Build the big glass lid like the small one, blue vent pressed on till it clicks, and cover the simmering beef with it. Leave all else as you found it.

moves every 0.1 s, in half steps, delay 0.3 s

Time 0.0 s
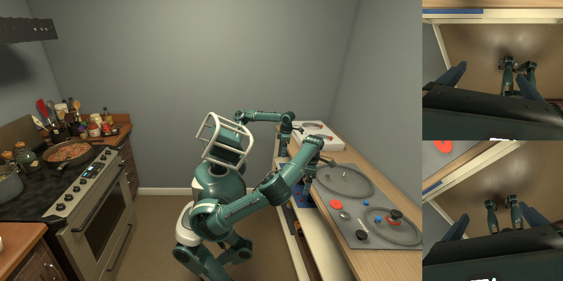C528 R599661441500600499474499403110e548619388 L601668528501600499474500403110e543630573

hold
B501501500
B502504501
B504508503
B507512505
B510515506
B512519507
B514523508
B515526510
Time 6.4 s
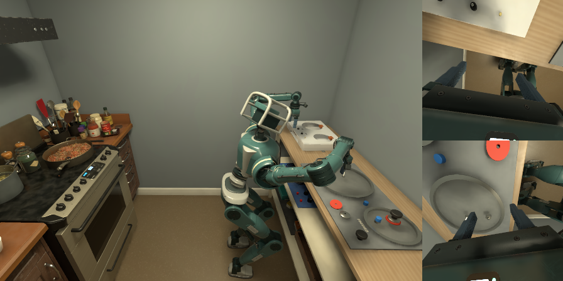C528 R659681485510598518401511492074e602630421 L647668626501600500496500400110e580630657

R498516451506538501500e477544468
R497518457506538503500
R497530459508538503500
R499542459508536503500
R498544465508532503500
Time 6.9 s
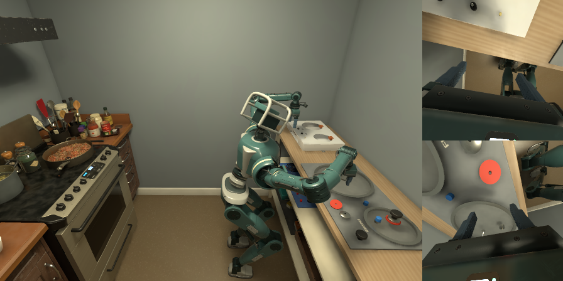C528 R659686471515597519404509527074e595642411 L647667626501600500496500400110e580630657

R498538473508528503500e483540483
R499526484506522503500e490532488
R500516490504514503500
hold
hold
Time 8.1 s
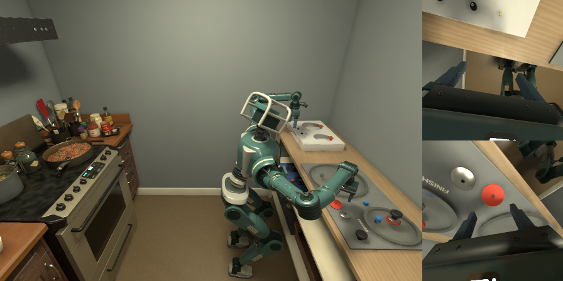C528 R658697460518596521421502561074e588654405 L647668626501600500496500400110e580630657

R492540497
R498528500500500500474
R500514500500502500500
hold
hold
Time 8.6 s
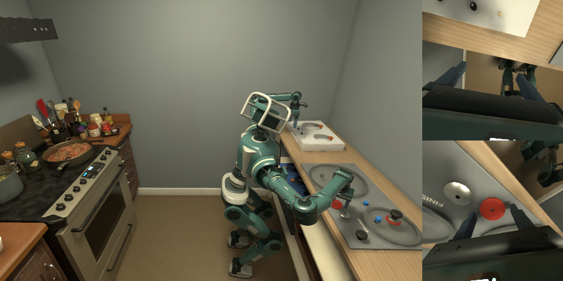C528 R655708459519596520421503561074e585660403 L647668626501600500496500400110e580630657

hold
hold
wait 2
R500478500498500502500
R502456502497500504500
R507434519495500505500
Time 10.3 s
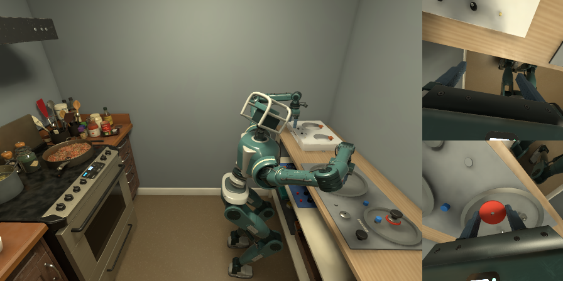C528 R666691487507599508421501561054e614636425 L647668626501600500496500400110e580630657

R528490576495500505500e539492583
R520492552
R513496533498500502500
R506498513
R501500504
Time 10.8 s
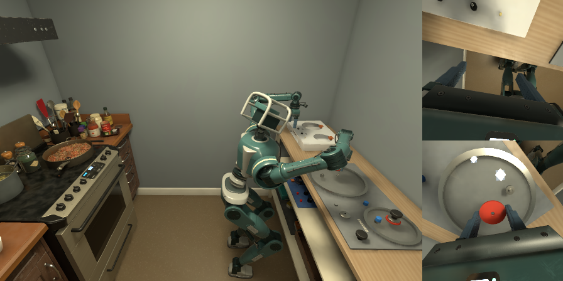C528 R675687511501600501421500562054e629630451 L647668626501600500496500400110e580630657

hold
hold
hold
R516506490
R529516483
R534528479
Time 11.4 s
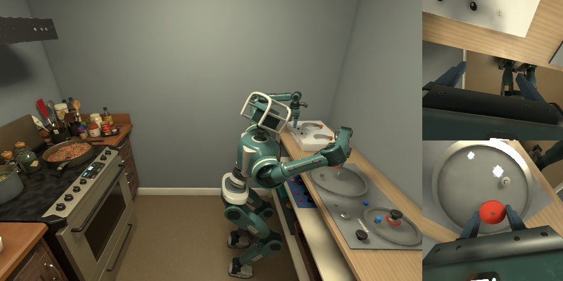C528 R677687515500600500421500562054e631630456 L647668626501600500496500400110e580630657

R529532483
R518532489
R507530497
R500532500
R500534500
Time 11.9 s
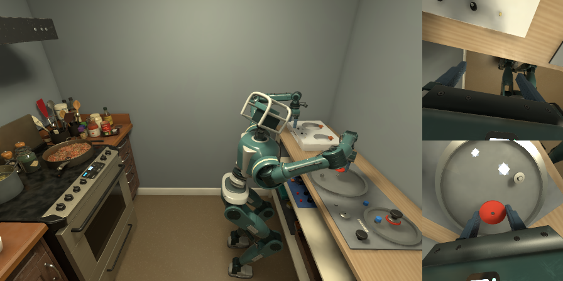C528 R683692511500600500421500561054e634634456 L647668626501600500496500400110e580630657

R500532500
R500526500
R500514500
R500504500
hold
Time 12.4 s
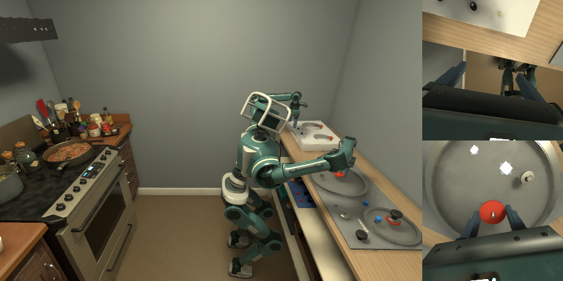C528 R684701511500600500421500561054e635637455 L647668626501600500496500400110e580630657

hold
R500500500500498500514
hold
hold
hold
hold
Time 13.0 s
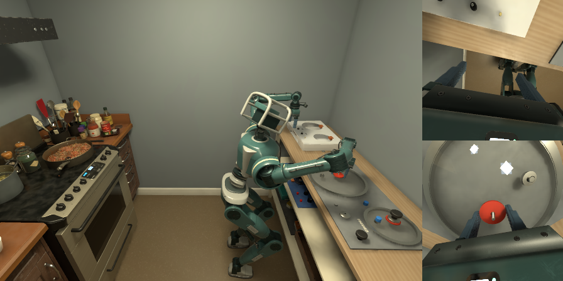C528 R684702511500600500421500561060e636638455 L647668626501600500496500400110e580630657

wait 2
R500480500
R497460493500500500495
R487452467
R476460437e464478447
R468480414
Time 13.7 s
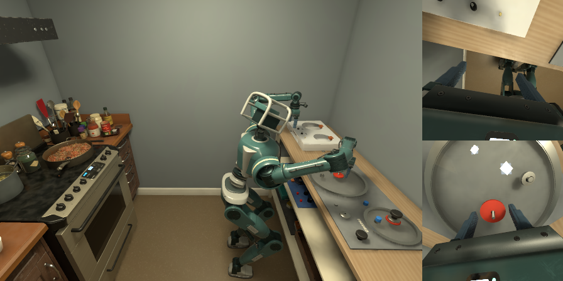C528 R684699511500600500421500561068e635638455 L647668626501600500496500400110e580630657

R463498403
R462508398
R462508398
R462508398e440516423
R462508398e437520429
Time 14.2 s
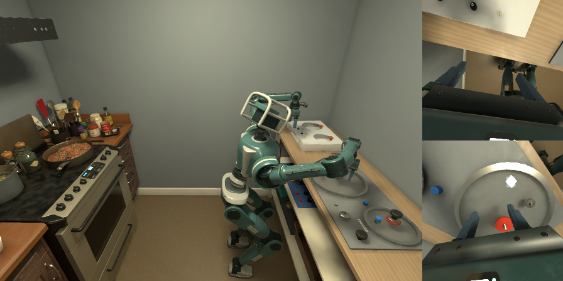C528 R676693492500600500421500561063e626635440 L647668626501600499496499400110e580630657

R462508400e434526432
R462510400e432534436
R462510398e433538442
R463510403e434542448
R468514414e440542458
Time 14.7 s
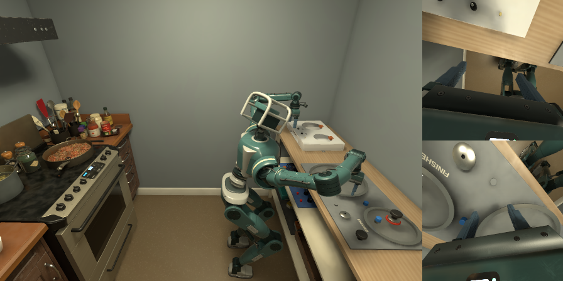C528 R666696466500600500421500561063e610640420 L647668626501600499496499400110e580630657

R473518429e452536470
R482516450
R489512468
R494506485
hold
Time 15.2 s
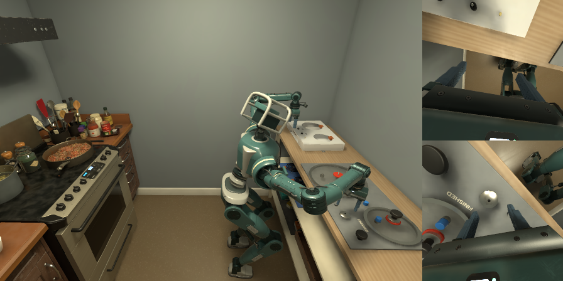C528 R658699444500600500421500561063e594651407 L647668626501600499496500400110e580630657

hold
hold
hold
R500512500
R500524500
R500534500
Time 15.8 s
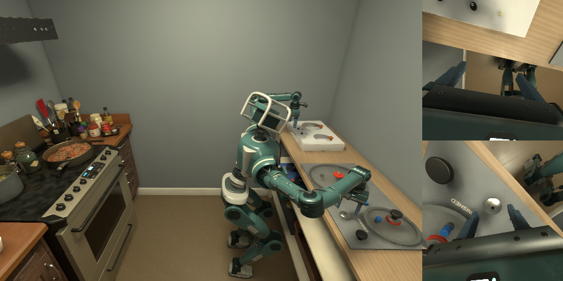C528 R656700441500600500421500561063e591653406 L647668626501600500496500400110e580630657

R498536500
R498530500
R500520500500500500474e501516496
hold
R500502500500502500500
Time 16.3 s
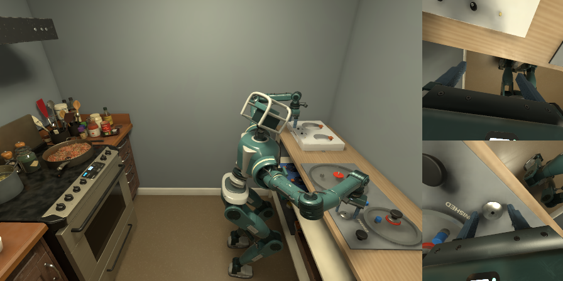C528 R656707441500600500421500561063e591655405 L647668626501600500496500400110e580630657

hold
hold
hold
hold
R500500500500500500504
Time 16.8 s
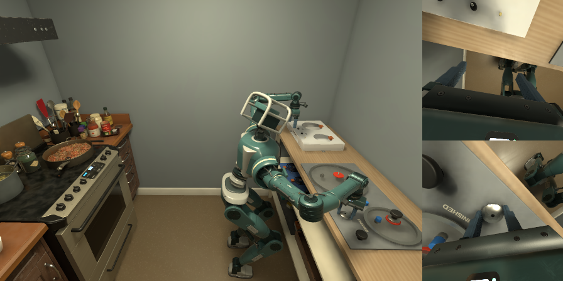C528 R656709441500600500421500561044e591657405 L647668626501600500496500400110e580630657

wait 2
R500480500
R501456504
R511432520
R520424540
R532438564
R541464584e564448545
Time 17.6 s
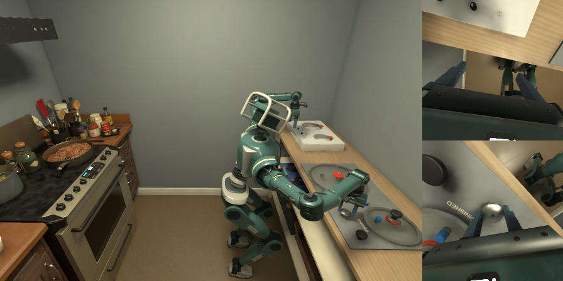C528 R657703441500600500421500561044e591656405 L647668626501600500496500400110e580630657

R547482595e568450554
R548488599e569456560
R548488599
R547488597
R547490597
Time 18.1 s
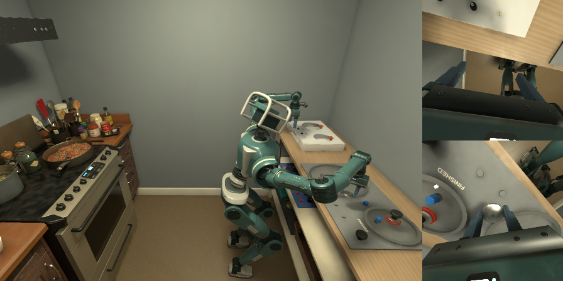C528 R666692461499600499421500561044e605644415 L647668626501600500496500400110e580630657

R549490597
R549488597e555482584
R547488595e550484587
R541490586
R535492573
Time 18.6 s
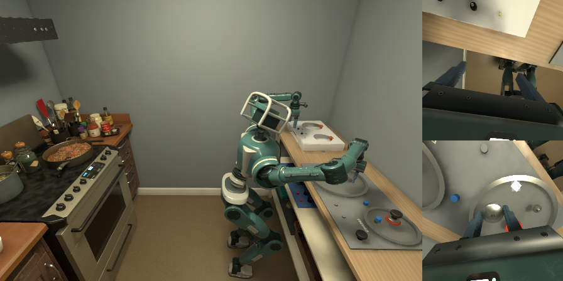C528 R679689486499600500421500561044e623637434 L647668626501600500496500400110e580630657

R524494551
R515496531
R508498513
hold
hold
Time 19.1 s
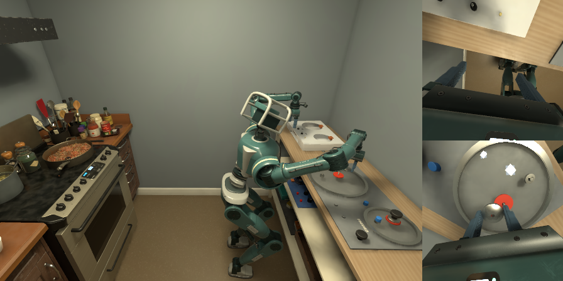C528 R688686505500600500421500562044e634635453 L647668626501600500496500400110e580630657

hold
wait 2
R489508508
R479516519
R474526524
R476532522
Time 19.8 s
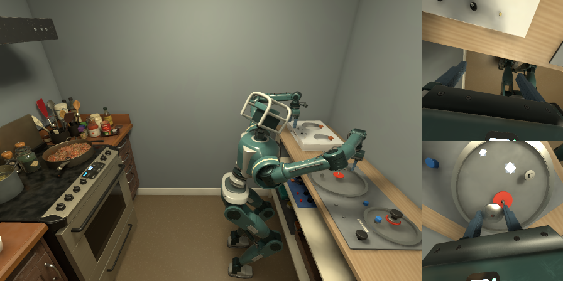C528 R689686506500600500421500562044e634635455 L647668626501600500496500400110e580630657

R486534512
R495530503
R500528500
R500528500
R500528498500500500500
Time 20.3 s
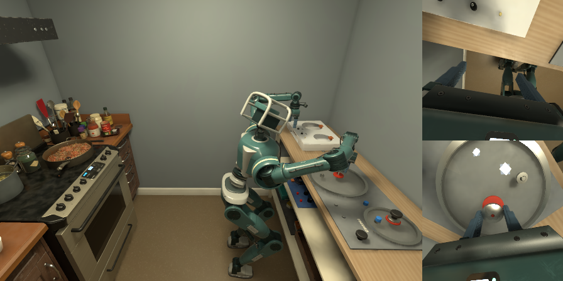C528 R684694510500600500421500562044e635636454 L647668626501600500496500400110e580630657

R500524498
R500514498
hold
hold
hold
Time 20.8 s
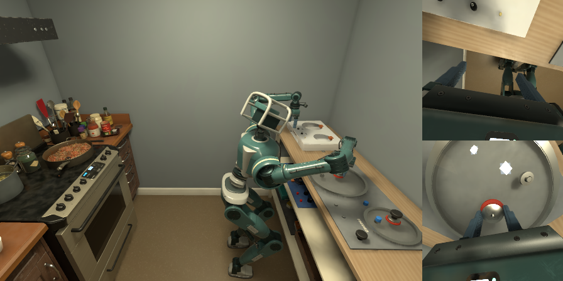C528 R684700511500600500421500561044e636639453 L647668626501600500496500400110e580630657

R500500498500498500514
hold
hold
hold
hold
hold
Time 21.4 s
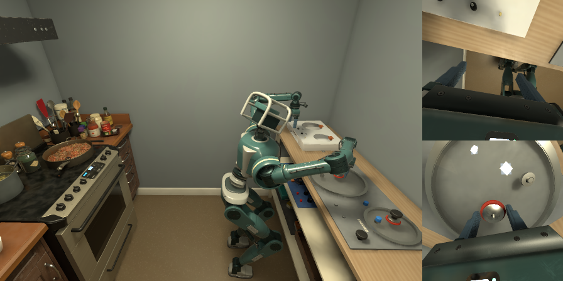C528 R684701510500600500421500561058e636640453 L647668626501600500496500400110e580630657

hold
R500480500500496500500
R501460494500492500483e489480502
R507452469500486500500
R514460438500482500500
R521478412500482500500
R523496400500482500500
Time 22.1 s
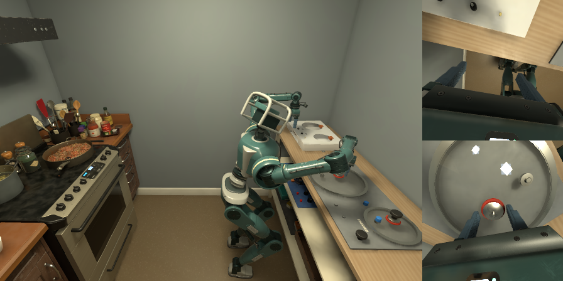C528 R684697510500600500419500559054e635638453 L647668626501600500496500400110e580630657

R523508396498482500500
R524508394498484500500
R523508396500484500500
R523508398500482500500e482514463
R521514410498484500500
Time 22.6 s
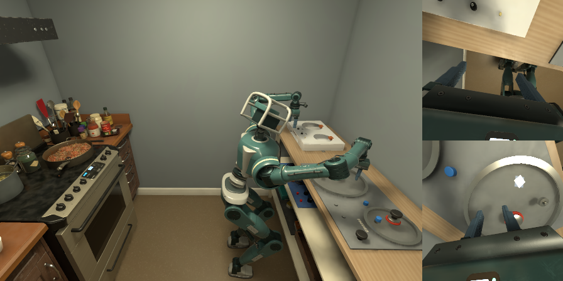C528 R688692489500600500411500545041e630640442 L647668626501600500496500400110e580630657

R516516428498488500500
R510518451500492500500
R507512471
R504506488500498500500
hold
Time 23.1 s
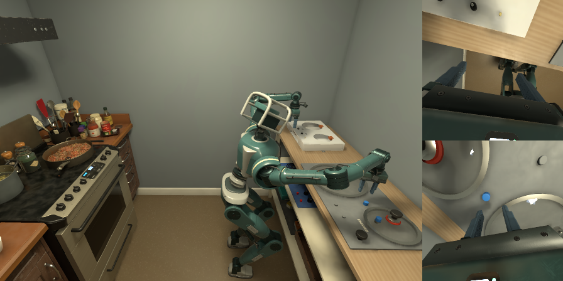C528 R694695465500600500405500532041e626644432 L647668626501600500496500400110e580630657

hold
R500500500
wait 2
R500518500
R500536500
R500550498
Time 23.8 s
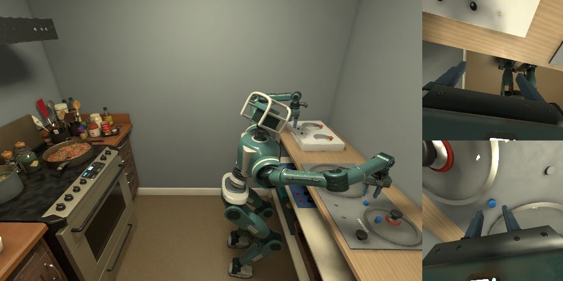C528 R694697460499600500405499530041e626646431 L647668626501600500496500400110e580630657

R500550498
R500542498
R500528500500500498469
R500514500
R500504500500502500500
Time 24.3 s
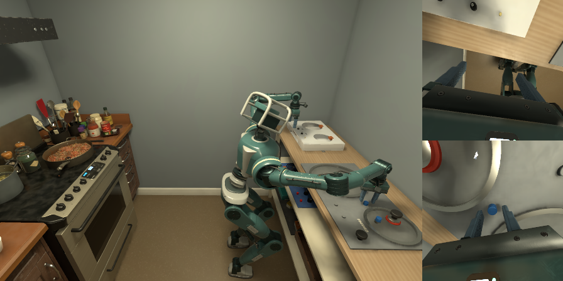C528 R695707460499600500405499530041e627649430 L647668626501600500496500400110e580630657

hold
hold
hold
R500480500500498500500
R500458502500494500500
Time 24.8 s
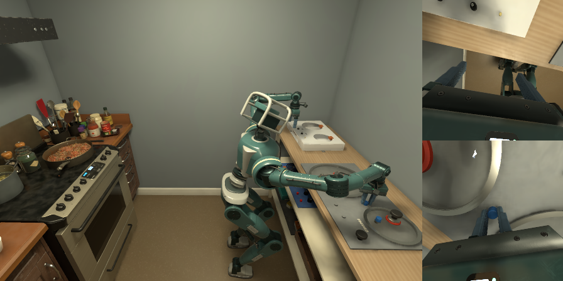C528 R695709460500600500405500531021e627651429 L647668626501600500496500400110e580630657

R491434517500490500500
R480426537500488500500e492462513
R465440563498484500500e493462515
R454466580500482500500e498472514
R451486589500482500500
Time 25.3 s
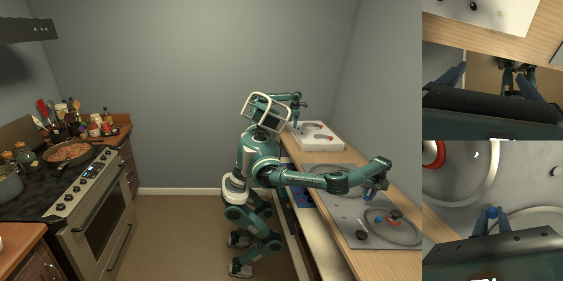C528 R693700462500600500403500526021e626648430 L647668626501600500496500400110e580630657

R450492591500484500500
R448494595500486502500
R448494593502486502500
R448494593502486500500
R450492591502486500500e512476538
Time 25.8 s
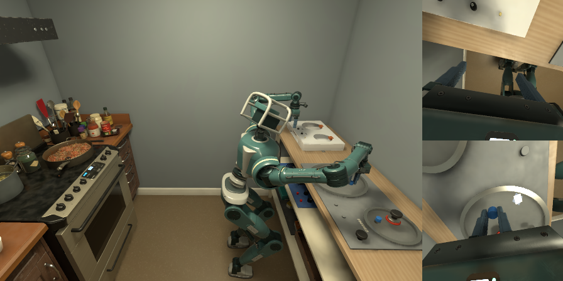C528 R682692484501600499401501511021e626641434 L647668626501600500496500400110e580630657

R456494582500488500500
R462496569500490502500
R472498546502492502500
R483498528502494500500
R494498513
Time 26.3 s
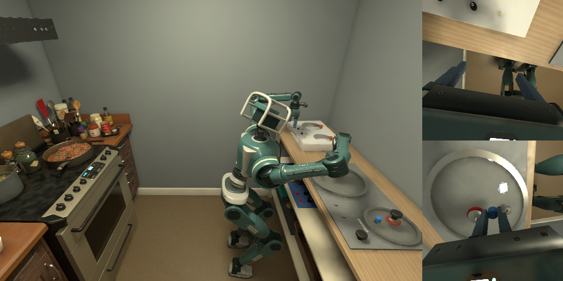C528 R670691507500600499400500500021e629636443 L647668626501600500496500400110e580630657

hold
hold
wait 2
R488510502
R477522502
R473532504
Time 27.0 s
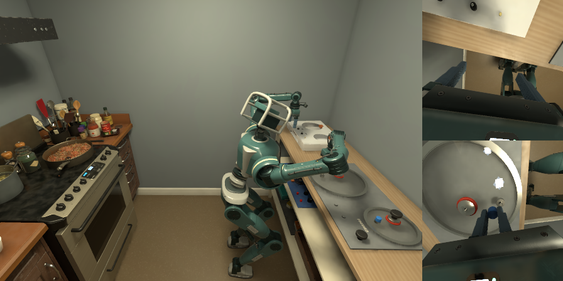C528 R666690512500600500400500496021e630635447 L647668626501600500496500400110e580630657

R477534502
R486530502
R496524501
R500520502
R500518500
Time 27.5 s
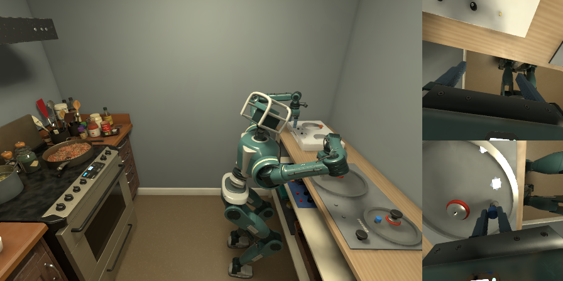C528 R662696513500600500400500496021e630636445 L647668626501600500496500400110e580630657

hold
R500504500
hold
hold
R500512500
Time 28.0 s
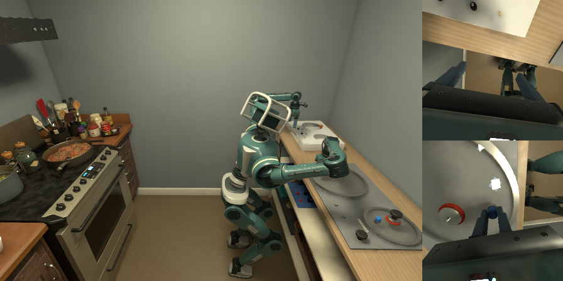C528 R661701513500600500400500496021e631638445 L647668626501600500496500400110e580630657

R500518500
R500524500
R500526500
R500528500
Re503502505
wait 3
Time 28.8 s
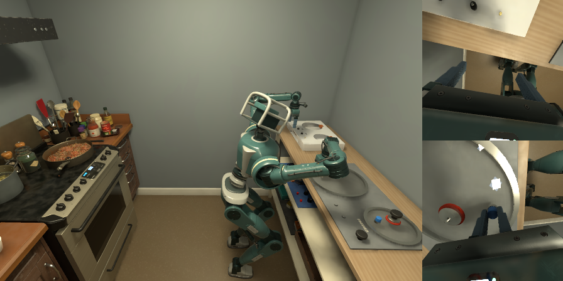C528 R661701513501600500400501496021e631638445 L646667626501600500496500400110e580630657

R500514500
R500502500
R500494500
R500488500
hold
hold
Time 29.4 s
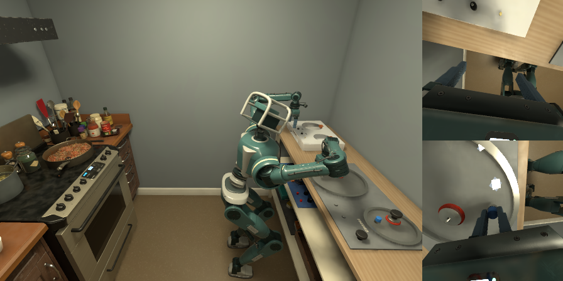C528 R661701513500600500400500496021e631637445 L647668626501600500496500400110e580630657

hold
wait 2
R500498500
R500502500
R500504500
R500504500500500500514
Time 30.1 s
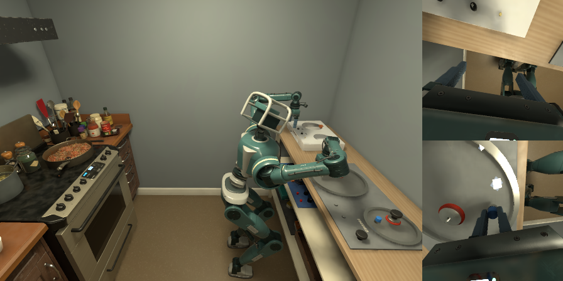C528 R661700513500600500400500496021e631637445 L647667626501600500496500400110e580630657

hold
R500502500500498502500
hold
hold
R498500500
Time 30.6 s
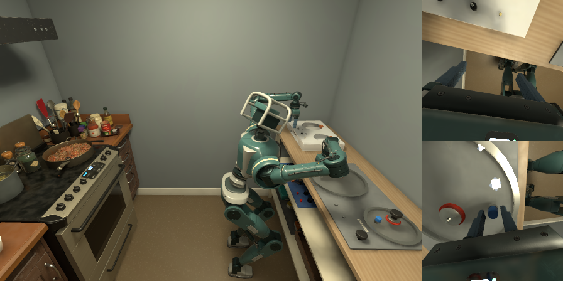C528 R661701513500600500400500496035e631637445 L647667626501600500496500400110e580630657

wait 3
R500478498500494500500
R501456492500488500527
R499450467500480498500
R498460437500474498500
R497478406500472500500
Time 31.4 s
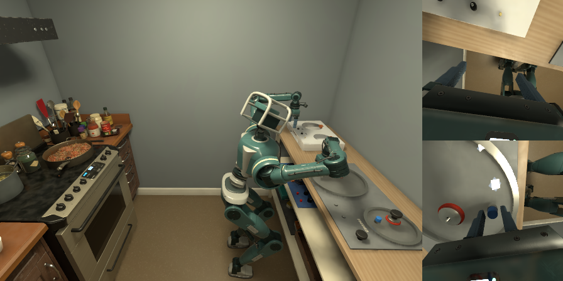C528 R661699513500600500400500494035e631637445 L647668626501600500496500400110e580630657

R498492390498472500500e448520420
R497500384498472500500e444526422
R495500386498472500500e441532425
R495502384500472500500e440538431
R497502384500472500500e439538439
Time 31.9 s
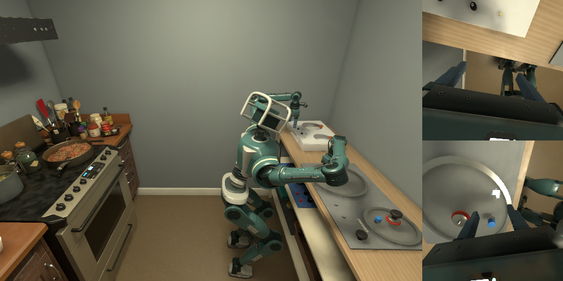C528 R661691495500600500404500472062e622639431 L647668626501600499496499400110e580630657

R497502384498472500500e440536447
R497502384498472500500e444536456
R497502384498470500500e444536460
R497502384498470500500e447534467
R497500386498472500500
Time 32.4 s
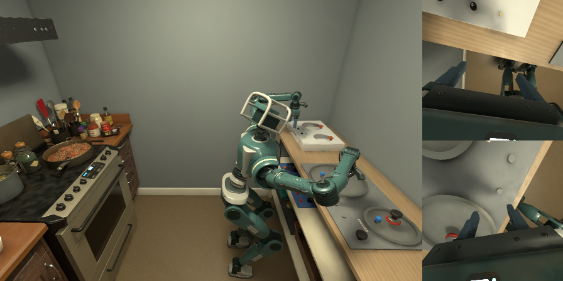C528 R659691465500600500414501449062e606648413 L647668626501600499496499400110e580630657

R496500388498472500500
R498502392498470500500
R498506400498470500500
R497510408498476500500
R498514416500482500500
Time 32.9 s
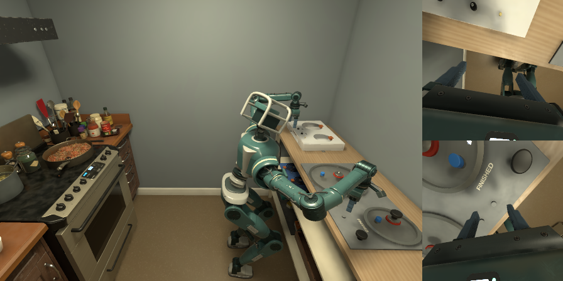C528 R658692435500600500430500429062e592657405 L647668626501600499496500400110e580630657

R498512437500488500500
R498508461498492500500
R501504482
hold
hold
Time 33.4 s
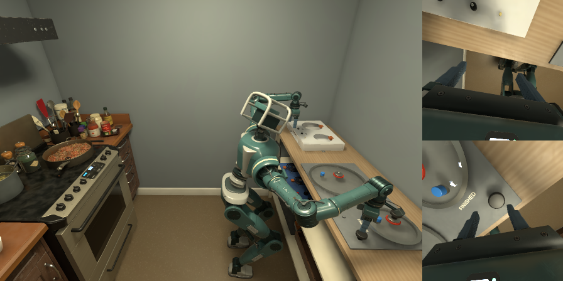C528 R657694412500600501445501416062e586662403 L647668626501600500496500400110e580630657

R500500502
hold
hold
hold
R500516500
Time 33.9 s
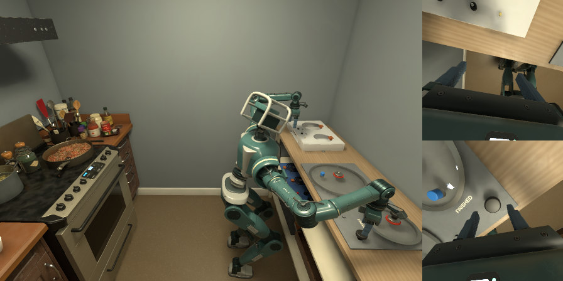C528 R657695410500600500446500416062e586663403 L647668626501600500496500400110e580630657

R500536500
R500550500
R500552502
R500540502
R498526500500500500471
R500512500
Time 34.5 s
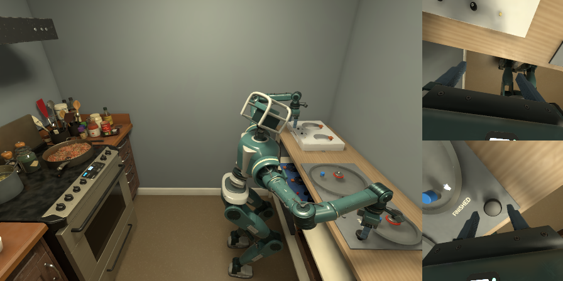C528 R657701410500600500446500416062e585665402 L647668626501600500496500400110e580630657

R500506500500502500500
hold
hold
hold
hold
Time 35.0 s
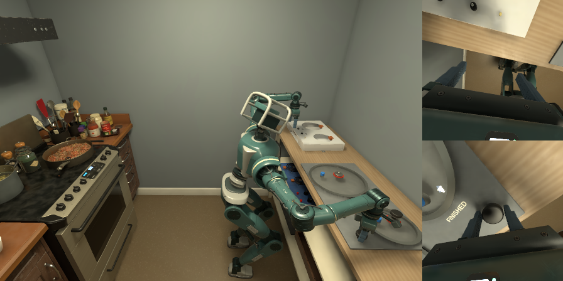C528 R657707410500600500446500416044e584666402 L647668626501600500496500400110e580630657

hold
R500476500500494500500
R501452504500488500500e510482504
R508430524500480500500e519470507
R515424547500476500500e531466511
R521442568500470500500e538468514
